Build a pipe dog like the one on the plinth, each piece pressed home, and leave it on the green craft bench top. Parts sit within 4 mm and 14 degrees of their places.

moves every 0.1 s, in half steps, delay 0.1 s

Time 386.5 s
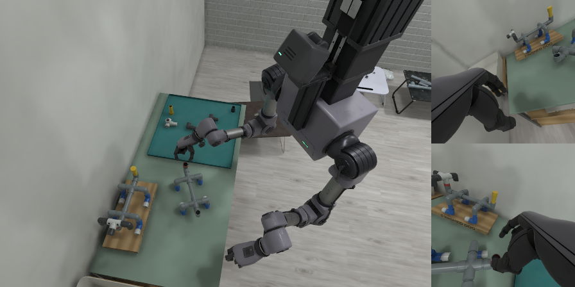C555 R468804443493594466401499516030t515516624i523577626m505544574r489540566l473537559e570780483 L531787323498600502599502516055t515489625i524419625m505418625r489460566l473462559e612779365

hold
hold
hold
Rt500497501i500504501m500500504
Rt500489501i501514501m500505522
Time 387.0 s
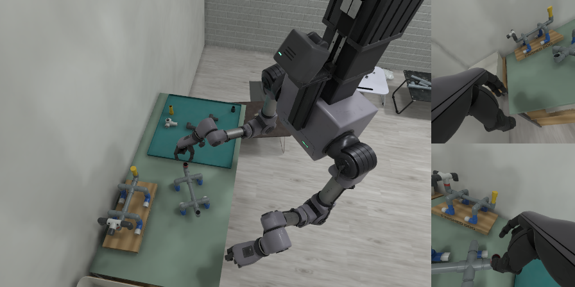C555 R468804443493594466401499516030t515515625i523578626m505543575r489540566l473537559e570780483 L531787323498600502599502516055t515489625i524419625m505418625r489460566l473462559e611779366

Rt500479500i502523500m500524542
Rt500476498i502522498m500554545
Ri502515497m500556529
Rt500491498m500538509
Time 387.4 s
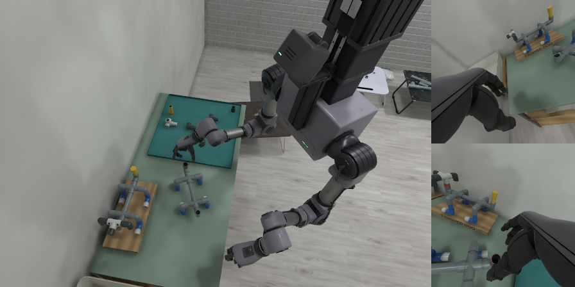C555 R468804443493594466401499516081t515493624i525601626m505577622r489540566l473537559e570780483 L531787323498600502599502516055t515489625i524419625m505418625r489460566l473462559e611779366

Rm500518500
hold
hold
hold
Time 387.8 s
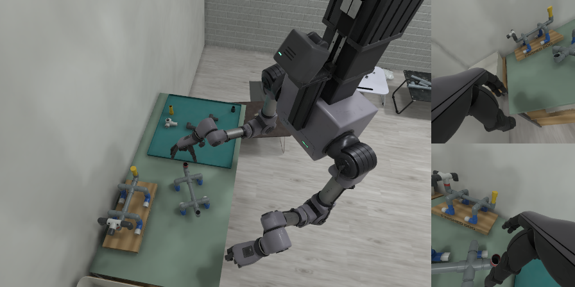C555 R468804443493594466401499516096t515488623i526605624m505606625r489540566l473537559e570780483 L531787323498600502599502516055t515489625i524419625m505418625r489460566l473462559e611779366

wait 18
L500502500
L500500500
hold
hold
hold
hold
hold
hold
B499498498
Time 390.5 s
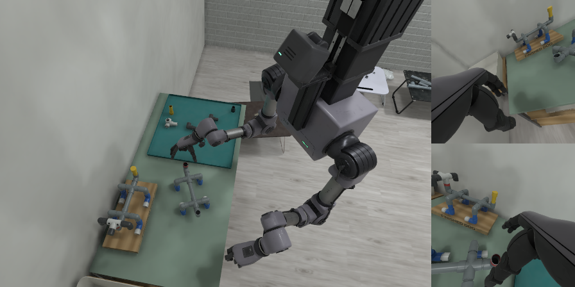C555 R468804443493594466401499516096t515488623i526605624m505606625r489540566l473537559e570780483 L531787323498600502599502516055t515489625i524419625m505418625r489460566l473462559e611779366

B497495492
B494491484
B490486475
B485480466
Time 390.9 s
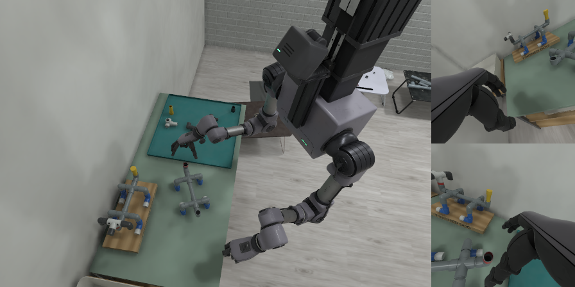C555 R468804450492594466402499520096t515488623i526605624m505606625r489540566l473537559e571780486 L527787328498600502599502513055t515489625i524419625m505418625r489460566l473462559e610779368

R500500504 B481476459
B478471451
B476468444
B472465437
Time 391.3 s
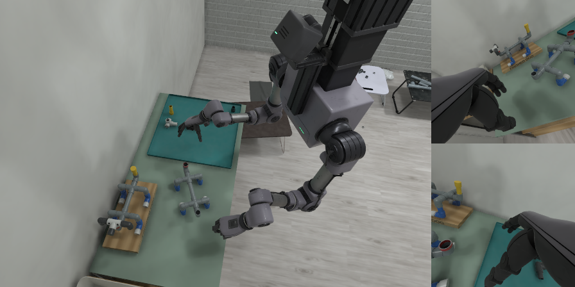C555 R476804486487594468406499534096t515488623i526605624m505606625r489540566l473537559e584780507 L516787356498600502600502497055t515489625i524419625m505418625r489460566l473462559e603779384

B469462432
B467459427
B465457423
B464456420
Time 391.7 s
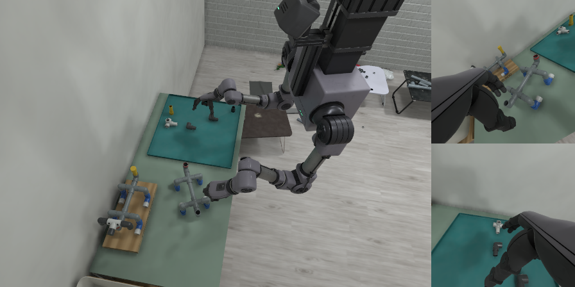C555 R493804527481594470414499551096t515488623i526605624m505606625r489540566l473537559e600780524 L508787393499600502598502479055t515489625i524419625m505418625r489460566l473462559e599779400

B463455419
B463454418
B461453416
B462454418
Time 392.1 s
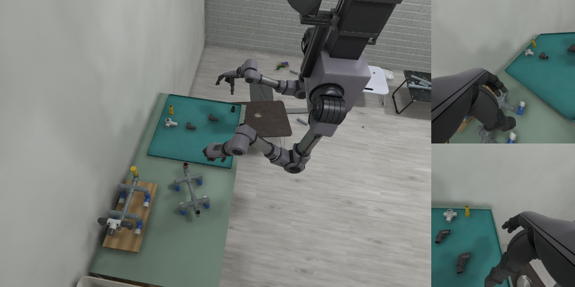C555 R532803581474594477431499573096t515488623i526605624m505606625r489540566l473537559e637780551 L509787448499600503588502453055t515489625i524419625m505418625r489460566l473462559e599779433

B463455419
B465457422
B466459426
B468460429
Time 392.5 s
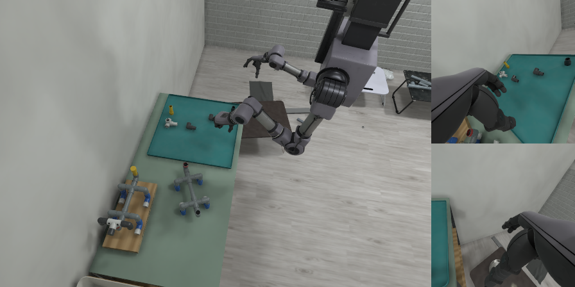C555 R570804613470594483448499585096t515488623i526605624m505606625r489540566l473537559e663780561 L520787487500600503576502436055t515489625i524419625m505418625r489460566l473462559e604779451

B471463434
B474467441
B477471448
B480474454
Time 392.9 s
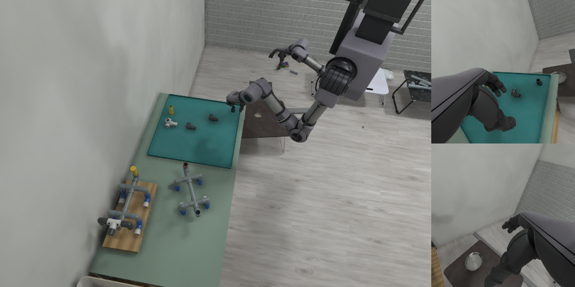C555 R614804637467594489467499594096t515488623i526605624m505606625r489540566l473537559e698780566 L539787524500600503561502421055t515489625i524419625m505418625r489460566l473462559e615779474

B483477461
B487482469
B491488479
B495493487
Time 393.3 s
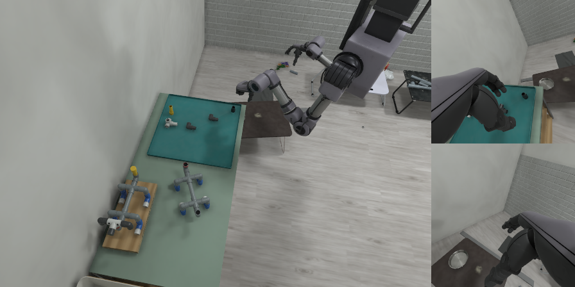C555 R635804644466594492476499597096t515488623i526605624m505606625r489540566l473537559e710780566 L550787539501600503554502416055t515489625i524419625m505418625r489460566l473462559e620779481

B498497495
hold
hold
hold
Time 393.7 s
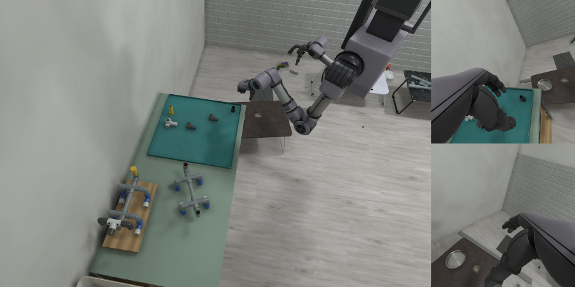C555 R638804645466594493477499597096t515488623i526605624m505606625r489540566l473537559e714780566 L551787541501600503553502415055t515489625i524419625m505418625r489460566l473462559e621779482

hold
hold
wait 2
L495508507500502500500
L487520515
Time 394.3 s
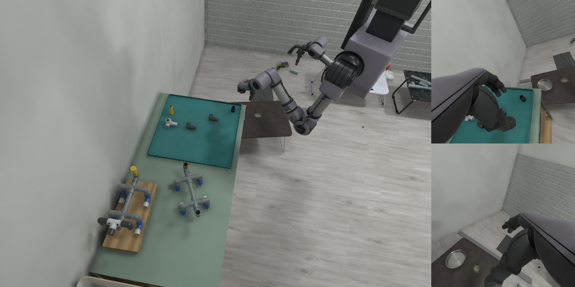C555 R638804645466594493477499597096t515488623i526605624m505606625r489540566l473537559e714780566 L551787541501600503552502415055t515489625i524419625m505418625r489460566l473462559e621779483

L476540530500504500500
L468558542500508500500
L463576555499512501500
L460590560499512501500
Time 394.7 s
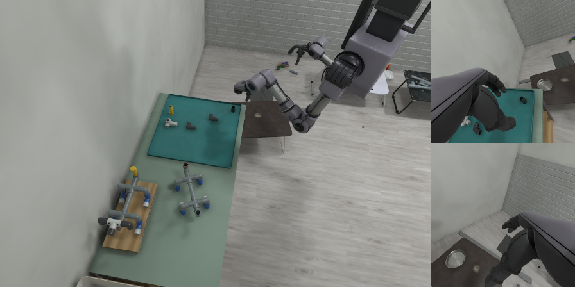C555 R638804645466594493477499597096t515488623i526605624m505606625r489540566l473537559e714780566 L546795546501600503549502413055t515489625i524419625m505418625r489460566l473462559e620779486

L464600565499512501500
L473600562499514501500
L483592556499514501500
L491576543500510503500
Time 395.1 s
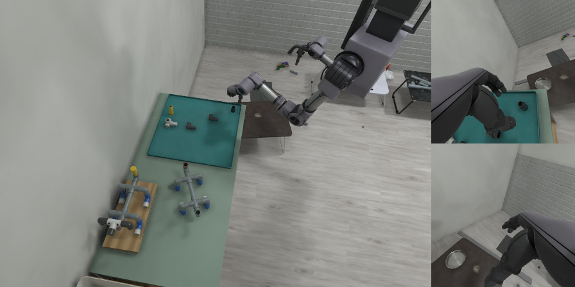C555 R638804645466594493477499597096t515488623i526605624m505606625r489540566l473537559e713780566 L539816560502600501540500409055t515489625i524419625m505418625r489460566l473462559e615777496

L497556530500506503500
L501534518500504503500
L500516508
L500504503
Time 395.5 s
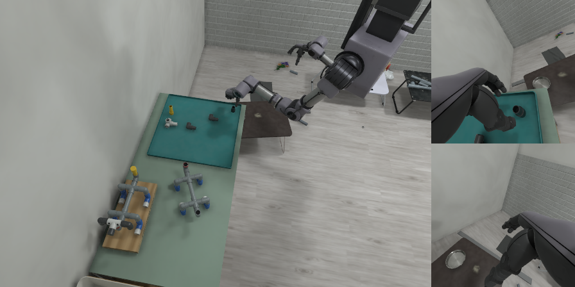C555 R638804645466594493477499597096t515488623i526605624m505606625r489540566l473537559e714780566 L538829567500600500535500406055t515489625i524419625m505418625r489460566l473462559e612775502

hold
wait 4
L499500499
hold
hold
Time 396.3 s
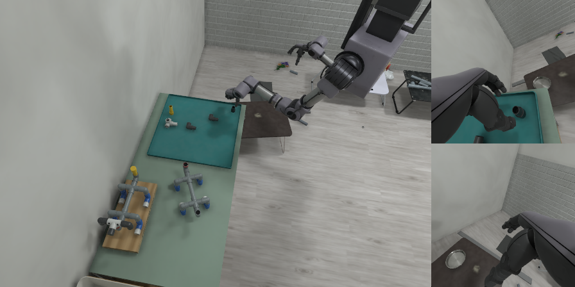C555 R638804645466594493477499597096t515488623i526605624m505606625r489540566l473537559e714780566 L537829567500600500535500406055t515489625i524419625m505418625r489460566l473462559e612775502

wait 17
L500506500i500501500m500501500
L500516500t500496500i500504500m500504500
L501530499i500505500m500505500
L501540499t500496500i500505500m500505500
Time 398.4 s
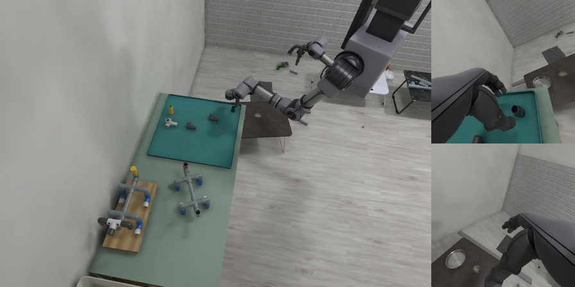C555 R638804645466594493477499597096t515488623i526605624m505606625r489540566l473537559e714780566 L537831567500600500535500406051t515487625i523421625m505420625r489460566l473462559e612775502

L500546500t500496500i500505500m500505500
L500544500t500496500i500505500m500505500
L501534499t500496500i500505500m500505500
L501524499t500495500i500505500m500505500
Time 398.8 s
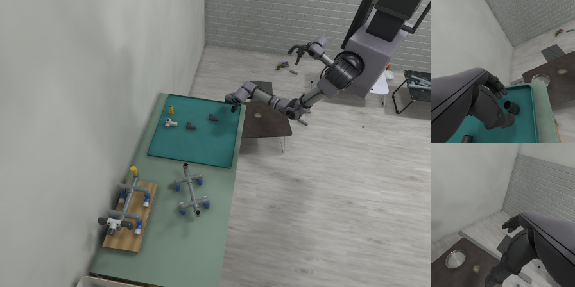C555 R638804645466594493477499597096t515488623i526605624m505606625r489540566l473537559e714780566 L538841567500600500535500406039t515482625i523428625m505427625r489460566l473462559e610774503

Lt500495500i500505500m500505500
Lt500494500i500505500m500505500
L500500500t500494500i500505500m500505500
Lt500494500i500505500m500505500
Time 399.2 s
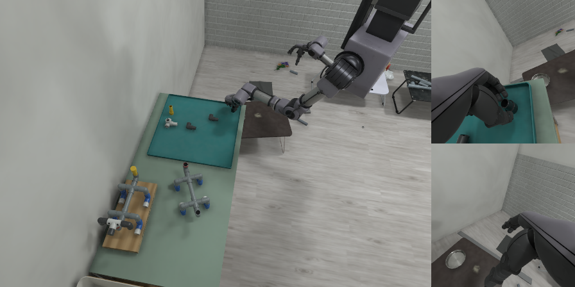C555 R638804645466594493477499597096t515488623i526605624m505606625r489540566l473537559e714780566 L537843567500600500535500406029t515476625i522433625m505433625r489460566l473462559e610774503

Lt500494500i500505500m500505500
Lt500494500i500505500m500505500
Lt500494500i499505500m500505500
Lt500498500m500505500
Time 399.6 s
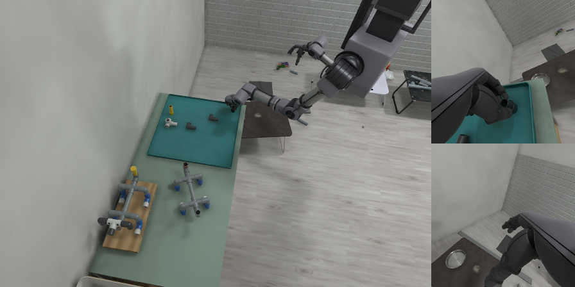C555 R638804645466594493477499597096t515488623i526605624m505606625r489540566l473537559e714780566 L538843567500600500535500406016t515470625i522438626m505439625r489460566l473462559e610774503

L500494500t500499499i500501499m500505500
L500484500t501492498i500504499m500502499
L499464501500502500500t502483495i499507498m500504497r500500498l500500499
L499446501t502479494i499509498m500505497r500500497l500500497
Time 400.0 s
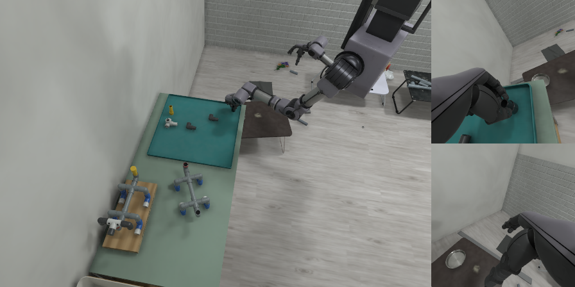C555 R638804645466594493477499597096t515488623i526605624m505606625r489540566l473537559e714780566 L538840567500600500535500406014t515470625i522439626m505441626r489460566l473462559e611774502

L499434501t501482495i499510497m500507497
L501434499t501483494i499511496m500508496r500500497
L501448499t502481494i499512496m500509496r500500497l500500498
L500468500t503479492i499513495m500510495l500500498
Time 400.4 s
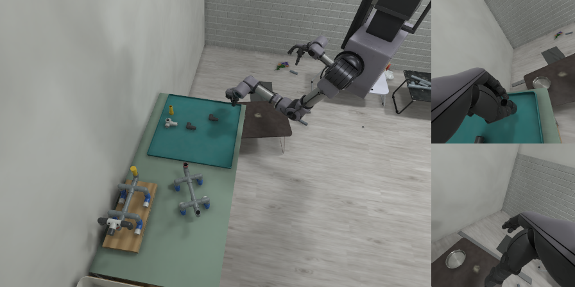C555 R638804645466594493477499597096t515488623i526605624m505606625r489540566l473537559e714780566 L538827567500600500534500406012t514468625i522439626m505441625r489460562l473462556e612775502

L500486500t503477492r500500497l500500498
Ll500499498
Lr500499497l500499498
hold
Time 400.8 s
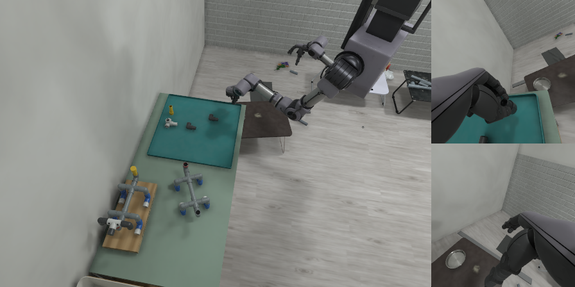C555 R638804645466594493477499597096t515488623i526605624m505606625r489540566l473537559e714780566 L538824567500600500534500406012t515467625i522439626m505441625r488459559l473462553e612775502

hold
Lr500499498l500499498
hold
R499500499
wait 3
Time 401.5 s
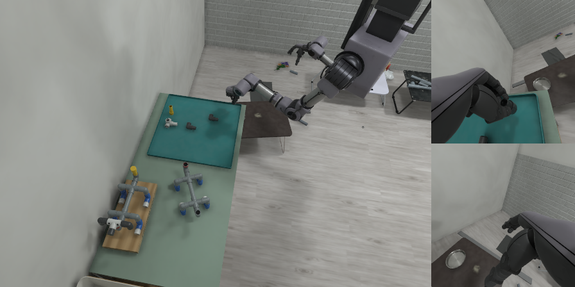C555 R638804645466594493477499597096t515488623i526605624m505606625r489540566l473537559e713780566 L538824567500600500534500406012t515467625i522439626m505441625r488458556l472461551e612775502

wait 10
B501500501
B504501509
B510503522
B518506537
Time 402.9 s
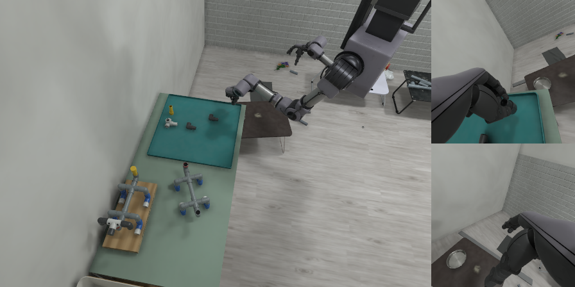C555 R635804644466594492476499597096t515488623i526605624m505606625r489540566l473537559e712780566 L536824565500600500536500407012t515467625i522439626m505441625r488458556l472461551e612775501

B524508549
B529509559
B532510567
B535512573
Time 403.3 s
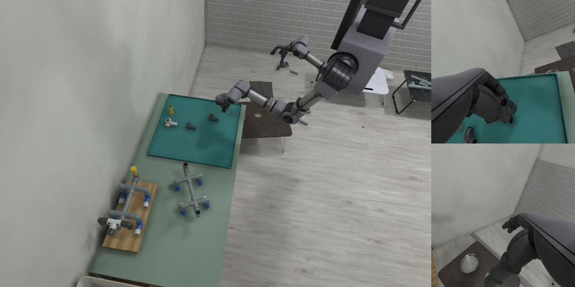C555 R605804640468594487461499592096t515488623i526605624m505606625r489540566l473537559e696780574 L519824546500600500550500413012t515467625i522439626m505441625r488458556l472461551e605775496

B535512574
B534511571
B531510566
L503502501 B528509558
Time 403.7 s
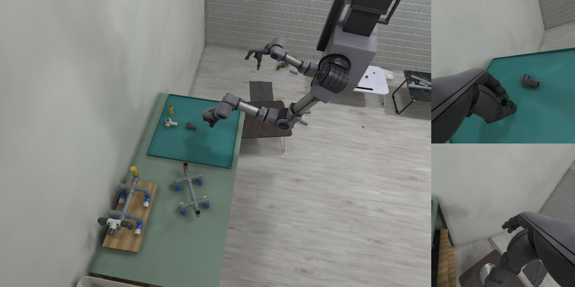C555 R559804625472594480440499580096t515488623i526605624m505606625r489540566l473537559e661780583 L500824513500600500569500428012t515467625i522439626m505441625r488458556l472461551e594775484

B522507546
B516505533
B509503520
hold
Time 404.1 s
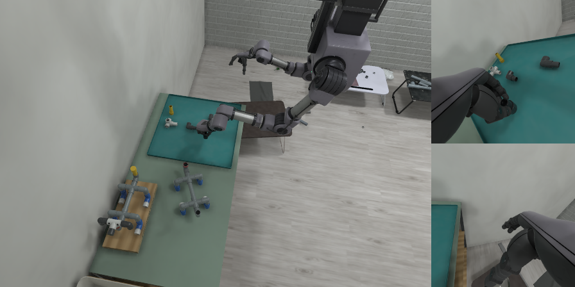C555 R542804615474594477432499573096t515488623i526605624m505606625r489540566l473537559e648780584 L494824497500600500576500435012t514467625i522439626m505441625r488458556l472461551e591775478

hold
hold
hold
hold
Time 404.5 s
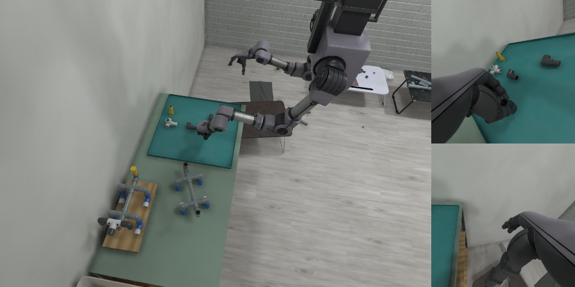C555 R541804614474594477432499573096t515488623i526605624m505606625r489540566l473537559e647780584 L494824497500600500577500436012t515467625i522439626m505441625r488458556l472461551e591775478

hold
Lt504478492i499513495r500499500l500499500
hold
hold
R494506491496496501500t500505501i500497501m500499500 L502498508506498499500
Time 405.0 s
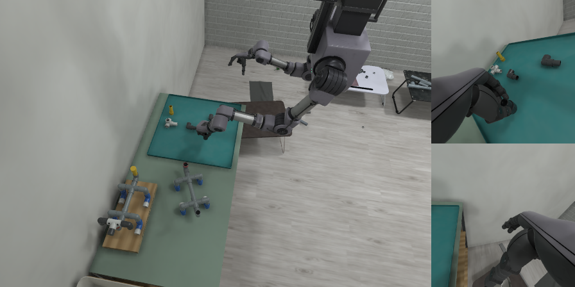C555 R541804614474594477432499573096t515488623i526605624m505606625r489540566l473537559e646780584 L494824497500600500577500436012t515467625i522439625m505441625r488457556l472460551e591775478

R485512479490490500500t500508501i499492501m500496500 L504498518512496497500
R473520459480480502500t500511501i499489501m500492500 L505494532522494497500
R461526441473472506500t500511500i499488500m500490500 L508490545534492495500
R455526424465466510500t500511500i499489500m500489500 L512484557543490493500
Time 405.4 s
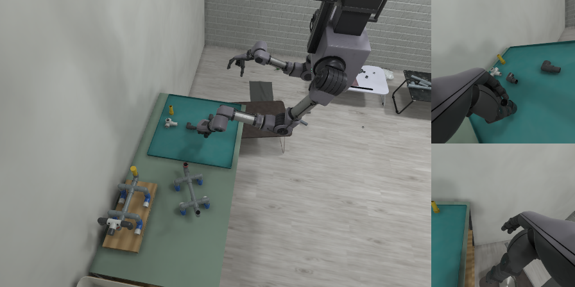C555 R538806609476592468426504567089t515496624i525598625m505602625r489540566l473537559e644780584 L495823501501600509578505438012t515467625i522439625m505441625r488457556l472460551e592775478

R450520410458462513500t500511500i499490500m500489500 L513476563549488489500
R450508409454462516500t500507500i499495500m500489500 L514468565553486489500
R450492410453466520500t500506500i500495500m500490500 L513464563554486486500
R455478414452468525500m500495500 L517458558554488484500
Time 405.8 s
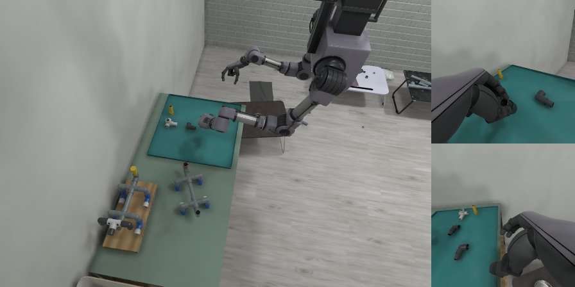C555 R528810590481576438411513543063t515509624i524585625m505589625r489540566l473537559e638780586 L497818515505591542584519449012t515467625i522439625m505441625r488457556l472460551e595776477

R458468419453472527500t500501500i500499500m500499500 L515452552554490484500
R458454429453478527500t500507500i500497500m500498500r500500499 L514450546552490485500
R460444437451482527500t500501500i500499500m500499500r500499500 L515448542552492483500
R462432447451486529500t500505500i500497500m500497500r500500499 L514442538553492480500
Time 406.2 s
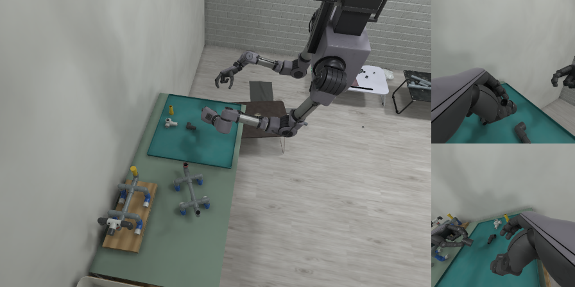C555 R518800570486542410402505518054t515514624i524582625m505583625r489540566l473537559e627779589 L501806529510563577591526468012t515467625i522439625m505441625r488457556l472460551e599777476

R464428459455490528500t500497500i500501500m500499500r500500501 L513440530551494479500
R468434466458494525500i500501500 L515440523551496479500
R473442469466498522500i500501500 L512438520551496479500
R482460471476500513500 L511444514545496480500
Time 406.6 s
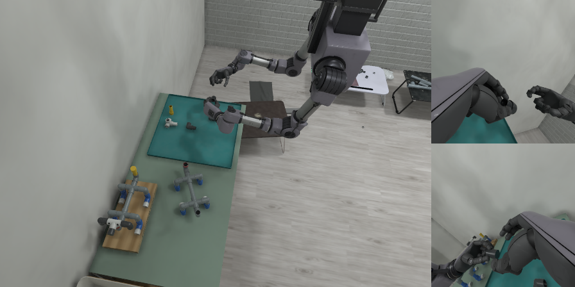C555 R511785560487509401401490512054t515513624i524582625m505582625r489540567l473537559e621778590 L504791536513528595596521481012t516467625i522439625m505441625r488457556l472460551e602778475

R488478472487500507500 L510454508537498484500
R493490477r500500499 L507466505528500488500
R497496484 L502478502517500492500
R498500492 L502490502507500496500t502478492m500509496
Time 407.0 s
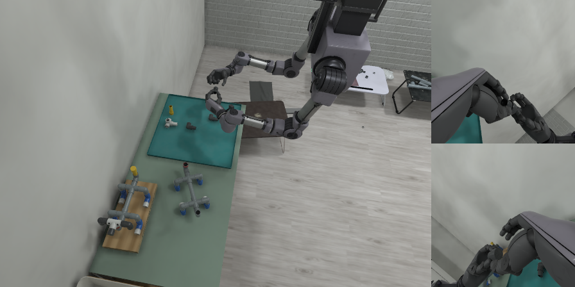C555 R509780555487501401402486513055t515512624i524582625m505582625r489540566l473537559e619778586 L506781538513502599598514487012t516467625i522439625m505441625r488457556l472460551e604779474

hold
hold
R500500500
hold
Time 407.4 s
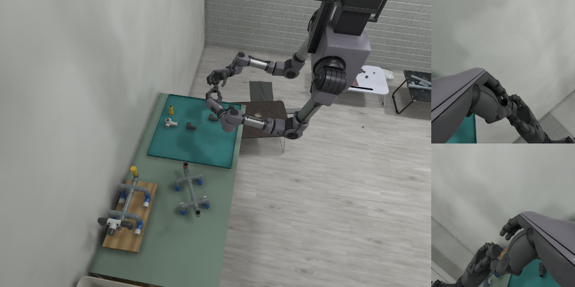C555 R508780554487501401402486513055t515512624i524582625m505582625r489540566l473537559e619778586 L506780538513500599598514487012t515467625i522439625m505441625r488457556l472460551e604779474

hold
hold
R502500502 L500500502
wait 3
R499500496498500500500t500502500i500498500m500498500
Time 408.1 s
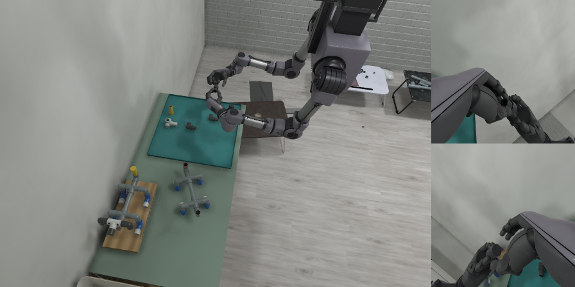C555 R509780555487501401402486513055t515512624i524582625m505582625r489540566l473537559e619778586 L506780539513500599598514487012t515467625i522439625m505441625r488457556l472460551e604779475

R498500492t500505500i500495500m500495500
R497502484496502501500
R495502478496502501500t500505500i500495500m500495500
R495502475496502501500t500504500i500495500m500495500
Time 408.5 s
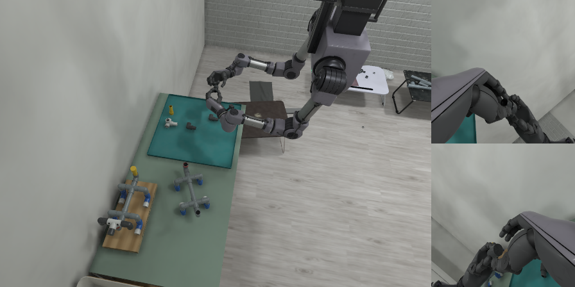C555 R508780552486499401402486514047t515516624i523578625m505577625r489540566l473537559e619778584 L506780539513500599598514487012t515467625i522439625m505441625r488457556l472460551e604779475

R495500477496500501500t500504500i500495500m500495500
R496500482496500501500t500504500i500495500m500495500
R498500490t500504500i500495500m500495500
Rt500504500i500495500m500495500
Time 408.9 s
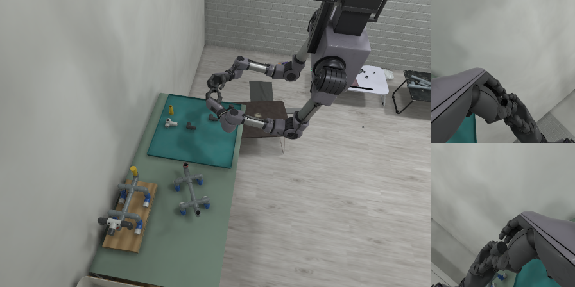C555 R507780548486496401402486515036t515520624i523572625m505571625r489540566l473537559e618778580 L506780539513500599598514487012t515467625i522439625m505441625r488457556l472460551e604779475

Rt500504500i500495500m500495500
Rt500504500i500495500m500495500
Rt500504500i500495500m500495500
Rt500505500i500495500m500495500
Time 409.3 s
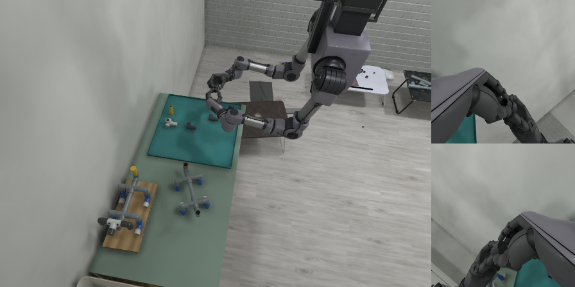C555 R507780548486496401402486515026t515525624i522566625m505565625r489540566l473537559e618778580 L506780539513500599598514487012t515467625i522439625m505441625r488457556l472460551e604779475

Rt499500500i499495500m500495500
Rt500505499i500498499m500498499
Rt501513497i500495498m500495497r500500498l500500498
Rt502521494i499492497m500493496r500500497
